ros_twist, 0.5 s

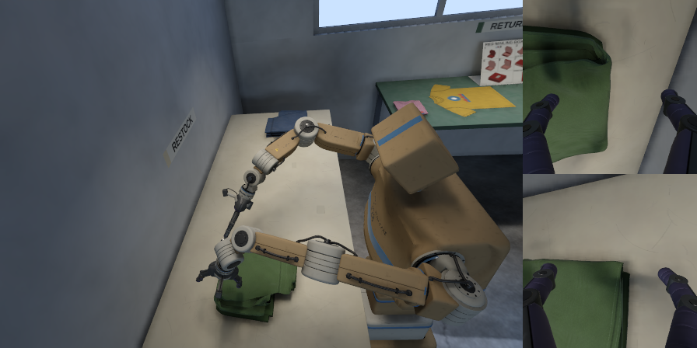R 629 -133 936, 51 27 -81, -5 -94 -34, 118, tips 0 -70 147, 0 65 147. L 639 110 933, 34 -18 -92, 94 0 35, 119, tips 0 68 147, 0 -68 147. Base. Camera 382 604 1790, 10 -77 -63, -99 -3 -11

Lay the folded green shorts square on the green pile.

right_twist: {linear: {x: -0.070, y: -0.001, z: 0.103}, angular: {x: 0.01, y: 0.16, z: 0.05}}
right_gripper: {position: 0.126}
right_thumb: {thumb_x: 0.000, thumb_y: 0.000, thumb_z: 0.000}
right_index: {index_x: 0.000, index_y: 0.004, index_z: -0.001}
left_twist: {linear: {x: -0.074, y: 0.027, z: 0.074}, angular: {x: 0.03, y: 0.14, z: 0.00}}
left_gripper: {position: 0.126}
left_thumb: {thumb_x: 0.000, thumb_y: 0.004, thumb_z: 0.000}
left_index: {index_x: 0.000, index_y: 0.000, index_z: 0.000}
cmd_vel: {linear: {x: 0.000, y: 0.000}, angular: {z: 0.000}}
